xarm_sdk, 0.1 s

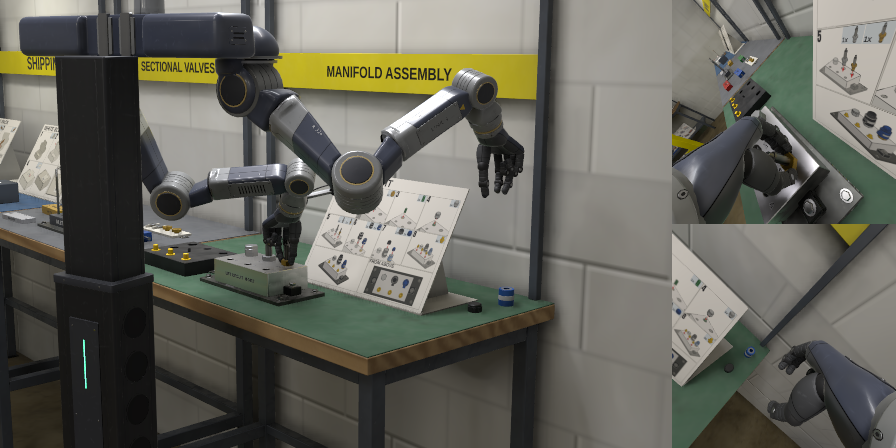R 403 -588 291, 0 0 -100, 99 -10 0, 49, tips 15 15 124, 24 79 125, 6 79 125, -10 40 66, -21 39 60. L 399 -71 85, 0 0 -100, -52 -85 0, 24, tips 15 -27 124, 24 -66 125, 7 -66 126, -10 -40 66, -22 -39 60. Base. Camera -1381 -1355 571, 83 53 -18, 54 -84 0
right.set_servo_cartesian([402.9, -587.8, 290.8, -179.8, 0.0, 84.2])
right.set_gripper_position(438)
right.move_thumb(15.0, 14.7, 124.3)
right.move_index(23.7, 78.8, 125.2)
right.move_middle(6.2, 79.4, 125.1)
right.move_ring(-10.0, 40.2, 66.4)
right.move_little(-21.1, 39.2, 59.5)
left.set_servo_cartesian([399.3, -71.0, 84.9, -180.0, 0.0, -31.3])
left.set_gripper_position(214)
left.move_thumb(15.1, -26.8, 124.5)
left.move_index(23.8, -66.0, 125.0)
left.move_middle(6.7, -65.9, 126.0)
left.move_ring(-9.8, -40.1, 65.8)
left.move_little(-21.6, -38.7, 59.9)
base.move(0.0, 0.0, 0.0)

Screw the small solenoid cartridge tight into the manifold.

right.set_servo_cartesian([403.0, -588.3, 290.6, -179.8, 0.0, 84.2])
right.move_thumb(15.1, 14.9, 124.3)
right.move_index(23.8, 78.4, 125.4)
right.move_middle(6.5, 79.6, 125.0)
right.move_ring(-10.1, 40.3, 66.0)
right.move_little(-21.3, 39.2, 58.9)
left.set_servo_cartesian([399.6, -70.9, 84.2, -179.9, 0.1, -39.7])
left.set_gripper_position(57)
left.move_thumb(16.2, -40.5, 120.9)
left.move_index(22.7, -60.7, 123.9)
left.move_middle(5.7, -57.9, 123.0)
left.move_ring(-9.9, -40.1, 62.8)
left.move_little(-20.6, -39.7, 57.9)
base.move(0.0, 0.2, 0.0)
